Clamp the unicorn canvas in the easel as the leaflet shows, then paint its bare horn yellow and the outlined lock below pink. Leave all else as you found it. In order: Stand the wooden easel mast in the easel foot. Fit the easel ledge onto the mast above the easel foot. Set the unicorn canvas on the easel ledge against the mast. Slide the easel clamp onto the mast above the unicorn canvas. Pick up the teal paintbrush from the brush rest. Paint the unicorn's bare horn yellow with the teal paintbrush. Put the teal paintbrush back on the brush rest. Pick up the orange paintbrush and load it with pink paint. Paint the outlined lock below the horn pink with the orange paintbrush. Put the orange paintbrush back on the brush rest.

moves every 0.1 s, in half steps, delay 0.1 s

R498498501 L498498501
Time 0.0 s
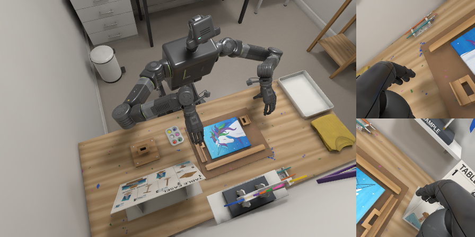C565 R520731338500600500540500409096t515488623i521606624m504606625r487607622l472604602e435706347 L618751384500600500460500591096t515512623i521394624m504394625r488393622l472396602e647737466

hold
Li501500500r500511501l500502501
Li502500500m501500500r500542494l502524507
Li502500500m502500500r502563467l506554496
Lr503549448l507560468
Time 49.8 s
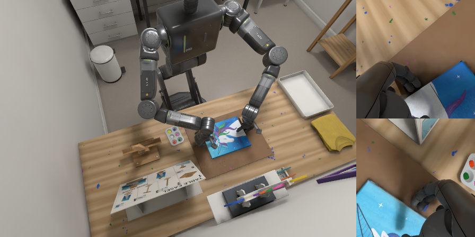C565 R541776339554582518422557474050t515514625i523579625m506579625r490540566l479539560e460715362 L594777356461591487413459471050t515485624i524421625m506420625r490460566l479460559e620691421

R521498508 L479498496
R517498508 L482498497
R514496508i501498500m501497500 L486496497m500504500
R511474507 L487474498i499506500
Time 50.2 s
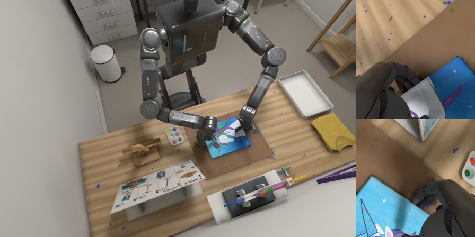C565 R543776339553583517421556474054t515514625i523582625m506583625r490540566l479539560e464715362 L592777356463592487413461471054t515485624i524416625m507416625r490460566l479460559e619692420

R509452506502496496500i500495500m500495500 L485452502499500503500i499507500m499507500
R503448501502486496500m500493499 L474448516498490504500i499509500m499509499
R497464499501476497500i499492500m499491499 L461464533498478504500i500510500m499510499
R495482499501466497500i500491500m500490499 L448482546499468503500i500511500m500511499
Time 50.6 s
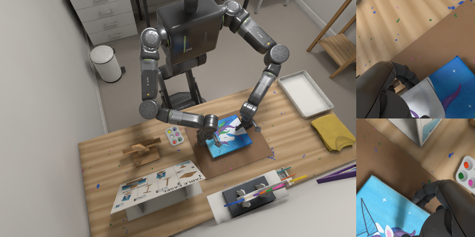C565 R543769339552583521423556470055t515514625i524584625m507585626r490540566l479539560e463712360 L590770358463592485415460466054t515485624i524416625m506416626r490460566l479460559e621688421

R492490498501462497500i499491500 L440492548499464503500m500511499
R495494499502458496500i499490500m500489499 L437496550499460503500i499511499m500511498
R498496501501458495500i499489499m499488498e493498500 L434496549498460504500i499512499m500511498e493508497
R500498504502456496500i499489499m499488498 L430496547498460504500m500512498
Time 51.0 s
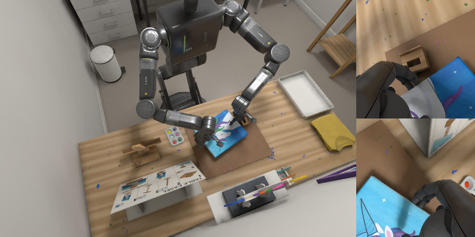C565 R539768337545583533432556452054t515514625i524583626m507583626r490540566l479539560e460709358 L581769368469592476426461445053t515485624i524418626m506418626r490460566l479460559e622689422

R502498508502458496500i499489499m499487498 L429496545498460504500i499512499
R506496510502456496500i499489499 L427496542498460504500m499512498
R507496512502456496500i499489499m500487498 L426496540498460504500i499513499m499513498
R508498516502458496500i499488499 L424496537498460504500
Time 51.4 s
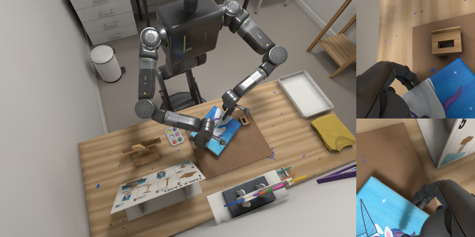C565 R537767336534583544449555434053t515514625i524581625m506582626r490540566l479539560e459708358 L569769378477592469444461427052t515485624i524418626m506418625r490460566l479460559e620691422

R508502521505458497500m500486498 L426498533497460502500m500513498
R511512522505464497500m499486497 L439508523495468503500i499513498m500513498
R511526522505474497500i499488499m499486497 L452522513495476503500
R511540522503484498500m499486497 L471536502i499514498
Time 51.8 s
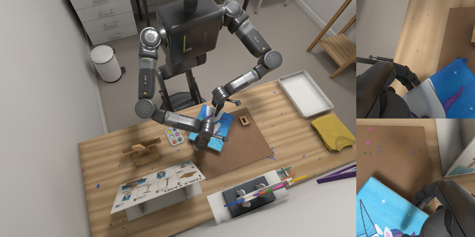C565 R536769337522583551466556424052t515514625i524580625m506581625r490540566l479539560e459706357 L557770385485592464464461415051t515485624i524420625m507419625r490460566l479460559e616697419

R509546518 L487542494495494503500m499513497
R505532511m500486498 L499526498
R501514502m500486497 L502508508
R499492494 L507488515
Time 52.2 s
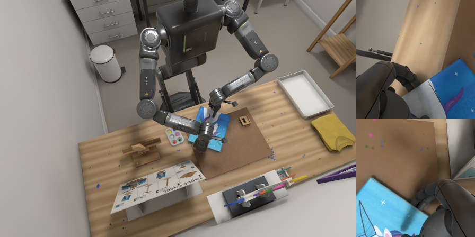C565 R536776336520583552470556423048t515514625i523577625m506578625r490540566l479539560e460709358 L555777387486592463468461414048t515485624i524423625m506423625r490460566l479460559e614702420

R497478488 L507476519m500508499
R494454487i500497499m500495499 L509454518i499504500m500504500
R493438485i500502500m500500501 L507438519500500500500i499500500m500499501
R495452491i501508501m500509502 L506452513i500492501m500491501
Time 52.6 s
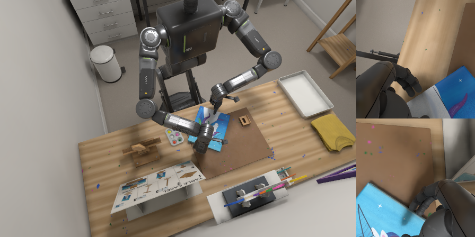C565 R535770334520582553471557423039t515514625i523569624m506568623r490540566l479539560e460707357 L557771390485591462468459415039t515485624i523432624m506431624r490460566l479460559e617700422

R498478497i501509501m500510502 Li501490501m500490501
Rm500508502 Li501492501
Rm500504501
hold
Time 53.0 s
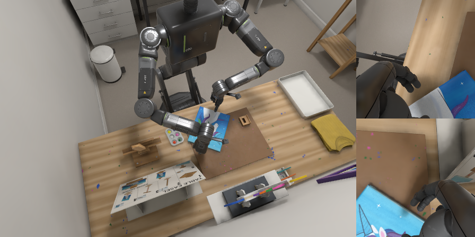C565 R535766333520582554471557423049t515514625i524579625m506578626r490540566l479539560e459704356 L557767391485591462468459415049t515485624i523422625m506422625r490460566l479460559e619697422

R496488512501508502500 L502494496500508500500
R487470529503522505500 L504486488501522502500
R482456539504532507500 L508480479499532503500
R481454542506536506500 L509480476499536503500
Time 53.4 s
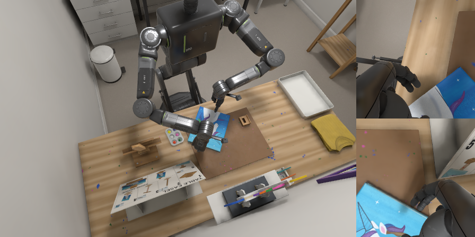C565 R533763336523582552462557427050t515514625i524579625m506579626r490540566l479539560e458703356 L558766390481591464460459418049t515486624i523421625m506421625r490460566l479460559e619696422

R483460541506536506500 L511482475499536503500
R484464540506536506500 L513482476501536502500
R487468536506536506500 L515482475499536503500
R489470535508538505500 L514484473499538503500
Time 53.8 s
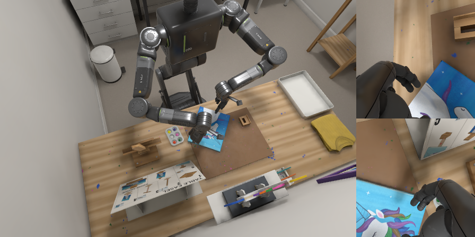C565 R530755343533581548443558442050t515514625i524579625m506579626r490540566l479539560e453702356 L560762384471591470441459431049t515486624i523421625m506421625r490460566l479460559e620691421

R490476534508538505500 L512486474499538503500
R491480531505536504500e488496500 L514488473499536503500
R493484530504536502500e486492499 L516490472498536504500
R494488532503536501500e484494500 L516490472498536504500
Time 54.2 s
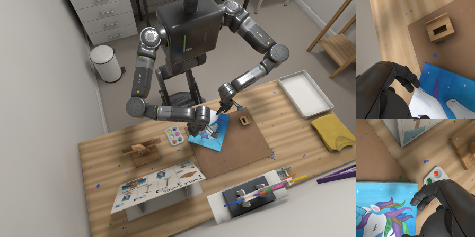C565 R528751349543581541428558461050t515514625i524579625m506579626r490540566l479539560e450702357 L562760379462590479426457448049t515486624i523421625m506421625r490460566l479460559e620688420

R495492531503538501500e484506505 L515490470498538504500
R494498529502538499500 L515494470498538504500
R494502529500538500500 L514496468496538505500
R495506531497536499500 L514498468496536505500
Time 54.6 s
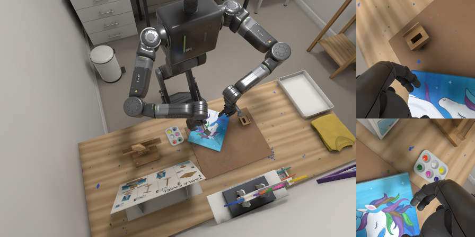C565 R528750355552580529421558482050t515514625i524579625m506579626r490540566l479539560e447703357 L565758373455589489417454470049t515486624i523421625m506421625r490460566l479460559e621685420

R495510531496536500500 L513500467497536507500
R494514532496536500500 L511502465497536507500
R492518533496536500500 L509504464497536507500
R493524535493536500500 L509506464497538507500
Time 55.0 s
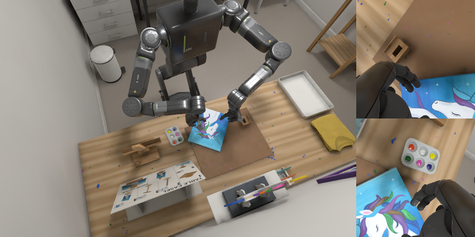C565 R527752360558581512419558501050t515514625i524579625m506579626r490540566l479539560e445706359 L567759366449586499414450493049t515486624i523421625m506421625r490460566l479460559e621684420

R491528536491538501500 L506510464497538507500
R491530538490538503500 L505512462497536507500
R487534541490536503500 L502514461498536508500
R485538542490536503500 L501516460498536508500
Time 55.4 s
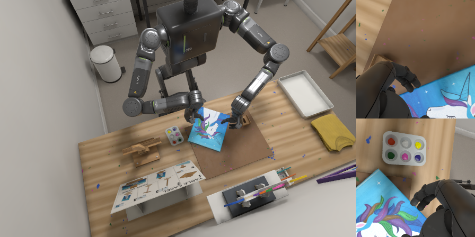C565 R525758366557582492421558519050t515514625i524579625m506579626r490540566l479539560e443711363 L568761358447584512418445516049t515486624i523421625m506421625r490460566l479460559e619686419

R487530533492528502500 L500514469499530505500
R494514518497514502500
hold
L501498502
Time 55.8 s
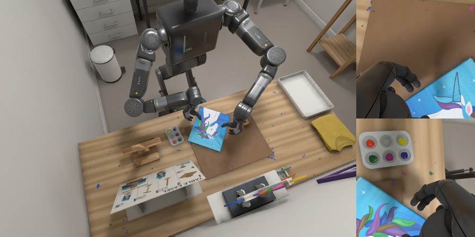C565 R523764371554582480423557529050t515514625i524579625m506579626r490540566l479539560e443716366 L568764353446582521423443529049t515486624i523421625m506421625r490460566l479460559e615688416

R501498502500500500500
R501504502 L501504502
R504530502 L498530504
R507558503 L497558507
R508560502 L494562509501500502500
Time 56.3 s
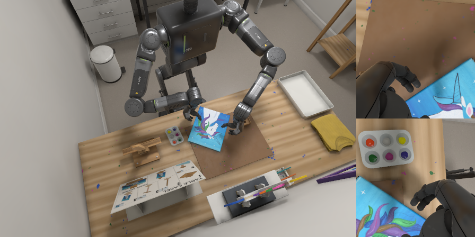C565 R523766371554582480423557529050t515514625i524579625m506579626r490540566l479539560e443717366 L568766353447582520423443529049t515486624i523421625m506421625r490460566l479460559e615689416

R509542499498500501500 L494542506
R512522497 L488522507
R517510494 L484508508
R520500495 L478502511
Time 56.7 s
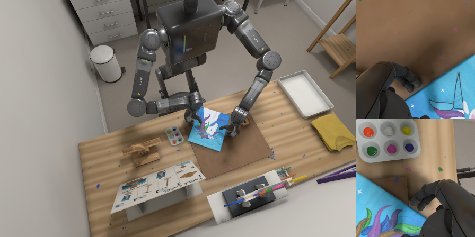C565 R525776370553582480423557529050t515514625i524579625m506579626r490540566l479539560e445720368 L567776354446582521424442529049t515486624i523421625m506421625r490460566l479460559e613694416

R520498495 L478498511
R517498494 L480500510m501501501
hold
Rm500495500 Li500505500m500505500
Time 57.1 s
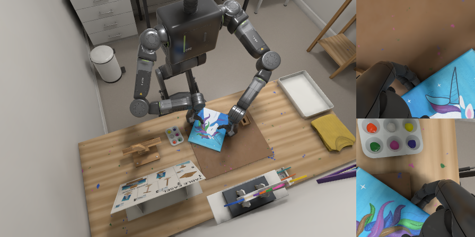C565 R527776370552583480422556529054t515514625i524583625m506583626r490540566l479539560e448720368 L565776355447583520423444529054t515486624i524417625m506416625r490460566l479460559e612694415

Ri499495501m500494500 Li500506500m500507500
Ri499494500m500493499 Li500507500
R510488497i499493500m501492499 L485490507i500508500m500508500
R511464495m501491499 L481466507m500509500
R512440488493498492500i499492500 L482438501497498502500i499509499m500510499
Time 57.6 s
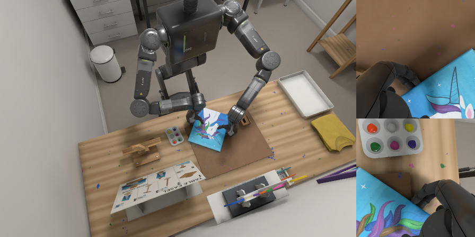C565 R527776369552583480422555529054t515514625i524583625m506584625r490540566l479539560e449720367 L565775355447583520422444529054t515486624i524417626m507416626r490460566l479460559e612694415

R512428477488494491500i499491500m500489499 L485420495491494501500i499510499m499511498
R514424461481488488500i499490500 L490412487485490498500i499511499m499513498
R516422448476484487500i499488500m499487498 L493406481479488496500i499512499m499513498
R515418437472480484500i499487499m499486498 L493400474474486495500m499513498e515442502
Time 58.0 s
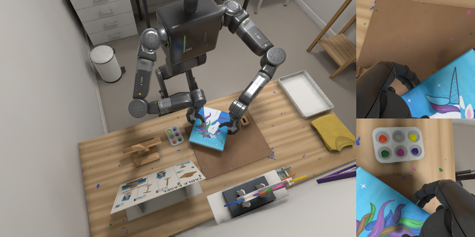C565 R528764365554581477422559523055t515514625i524584626m507584626r490540566l479539560e448715364 L565761353449585512419448528054t515486624i524417625m506416626r490460566l479460559e616686416

R517416431469478484500m499485497 L492396472471482494500i499512499m499514498
R517412429466478483500i499487499m500485497 L488396472471482494500i499513499m500514498
R517410429466478483500i499487499m500485497 L486394473471482494500m500515498
R517408429466478483500m500485497 L483396473470482493500i499513499
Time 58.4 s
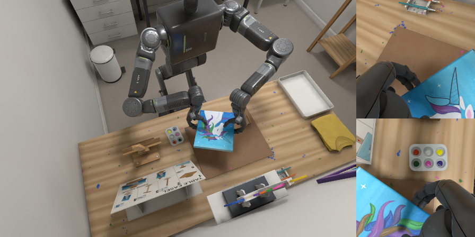C565 R529748352563572471425566500053t515514625i524582626m506583626r490540566l479539560e444706360 L568741345456589488412460527053t515486624i524418625m506417625r490460566l479460559e618674416

R517406429467476480500i499486498m500484497 L482398474470482493500i499513499m500516497
R516404430467476480500 L478400471468482494500i499513499
R517404431468476482500m499484497 L474402473468482494500
R518404430465474481500i498487499 L473402472468482494500m499516497
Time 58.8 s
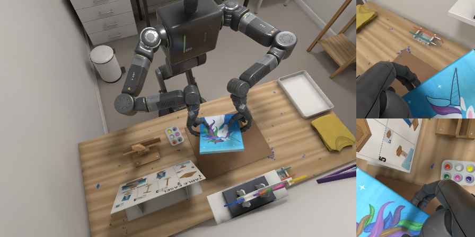C565 R529731337573559467433570476052t515514625i524580625m507581625r490540566l479539560e437698358 L569720338467587463406473520051t515486624i524420625m507419625r490460566l479460559e617664415

R520404432465474481500m499484497 L472406473470484493500
R520402432465474481500 L471410471470484493500
R521402434466474483500 L470412469469484491500
R521402434468472482500m500484496 L469416468469484491500m500516497
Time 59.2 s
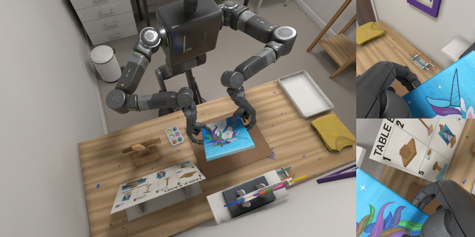C565 R530714322583545467444567452051t515514625i523580625m506580625r490540566l479539560e430691359 L568700331482579442402485510050t515486624i524421625m506419625r490460566l479460559e611655412

R522404435468472482500 L469420468469484491500
R520420453474478483500 L470438474474488495500
R522452482484486489500i500488498 L476468484
R522476505 Lm499516496
